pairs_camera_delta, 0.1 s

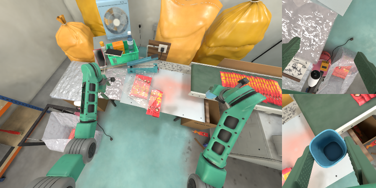R 443 -18 553, 35 -15 92, 84 49 -24, 54. L -254 -22 718, 4 41 91, 2 91 -41, 104. Base. Camera 761, 0 -44 -90

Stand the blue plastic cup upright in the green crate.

R: position x=+0 y=-1 z=+0 grip=-10 | L: position x=+0 y=-1 z=+0 | base forward=+23 left=-4 turn_left=+4.2
